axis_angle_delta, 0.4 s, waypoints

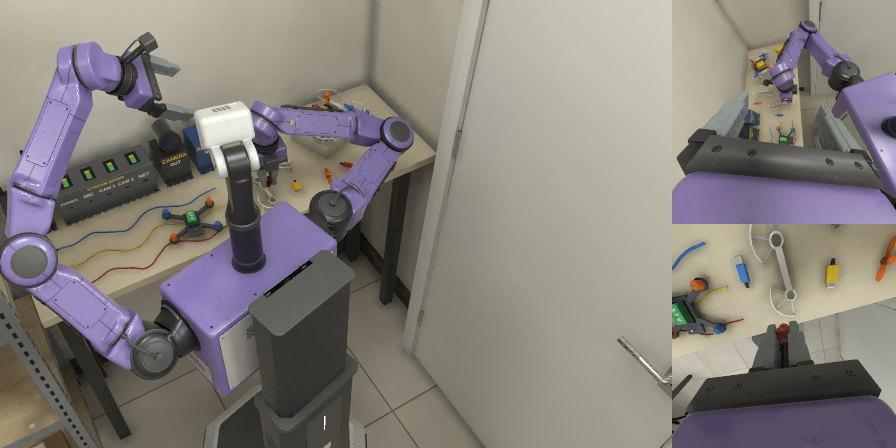R 314 -270 120, 5 -3 -100, -34 -94 1, 17. L 306 -63 512, -6 -78 -63, -86 36 -37, 94. Base. Camera -637 470 1318, 46 -48 -75, -71 -71 2

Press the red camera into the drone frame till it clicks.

right position: 5.7 16.8 -4.0; rotation: 0.35 0.12 -0.93 2.4; gripper: 0.0
left position: 0.0 0.0 0.0; rotation: -0.72 0.55 -0.43 0.1
base: 0.0 0.0 0.0
